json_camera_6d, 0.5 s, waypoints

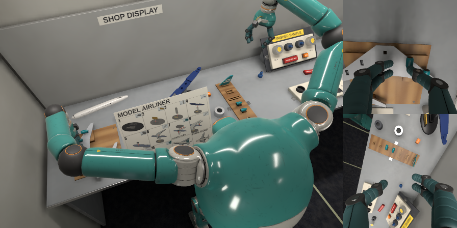R 396 -333 954, 4 61 79, -70 -55 45, 52, tips 0 -35 146, 12 34 146, -12 34 146. L -452 135 1004, 3 59 80, -32 -76 57, 28, tips 0 23 145, 12 -22 147, -12 -22 146. Base. Camera 930, -3 -60 -80
{"right": {"position": [0.396, -0.333, 0.954], "rotation": [-0.710, 0.574, -0.408, -0.703, -0.547, 0.454], "gripper": 0.052, "thumb": [0.000, -0.035, 0.146], "index": [0.012, 0.034, 0.146], "middle": [-0.012, 0.034, 0.146]}, "left": {"position": [-0.452, 0.135, 1.004], "rotation": [-0.946, 0.273, -0.173, -0.322, -0.756, 0.569], "gripper": 0.028, "thumb": [0.000, 0.023, 0.145], "index": [0.012, -0.022, 0.147], "middle": [-0.012, -0.022, 0.146]}, "base": [0.000, 0.000, 0.000]}

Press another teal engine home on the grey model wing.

{"right": {"position": [0.395, -0.333, 0.954], "rotation": [-0.710, 0.574, -0.408, -0.703, -0.546, 0.455], "gripper": 0.052, "thumb": [0.000, -0.034, 0.145], "index": [0.012, 0.034, 0.147], "middle": [-0.012, 0.034, 0.147]}, "left": {"position": [-0.450, 0.150, 1.014], "rotation": [-0.947, 0.273, -0.169, -0.320, -0.748, 0.581], "gripper": 0.029, "thumb": [0.000, 0.024, 0.146], "index": [0.012, -0.022, 0.147], "middle": [-0.012, -0.022, 0.146]}, "base": [0.000, 0.000, 0.000]}
